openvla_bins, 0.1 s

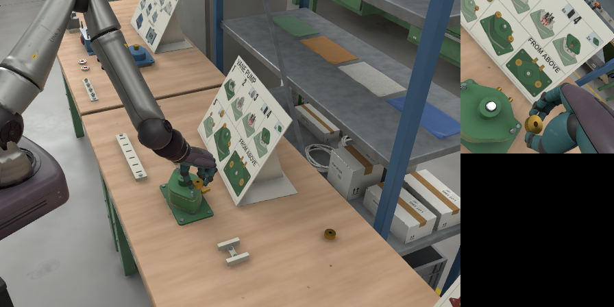R -85 76 1270, 0 81 59, 83 -33 46, 22, tips 15 27 124, 24 64 125, 7 64 125, -11 42 56, -22 42 51. Base. Camera 927, 1 -81 -59

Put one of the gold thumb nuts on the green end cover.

127 130 131 128 111 115 21 128 128 128 128 128 128 128 128 128 128 128 128 128 128 128 128 128 128
